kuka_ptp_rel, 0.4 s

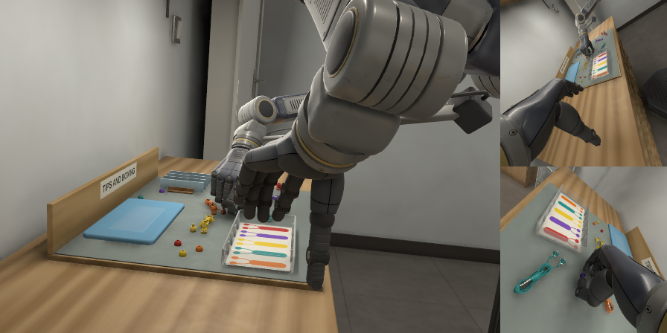R joints 49 69 -98 91 94 -50 -42, 466 -87 10, 1 5 -100, 24 97 5, 6, tips 17 32 106, 18 63 108, 6 43 74, -10 40 66, -21 39 60. L joints 15 107 113 90 -95 -115 -165, 349 393 145, 8 -18 -98, -40 89 -20, 96, tips 15 12 123, 21 -106 124, 4 -106 125, -13 -107 122, -28 -104 102. Torso joints 509. Base. Camera 352 852 313, 10 -97 -21, -99 -11 8

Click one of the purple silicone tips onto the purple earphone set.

R: PTP_REL {A1 -0.01, A2 -0.12, A3 -0.06, A4 -0.09, A5 -0.06, A6 0.06, A7 -0.09}
R: GRIP(0.2)
R: SET_index({index_x 1.4, index_y -4.5, index_z 0.2})
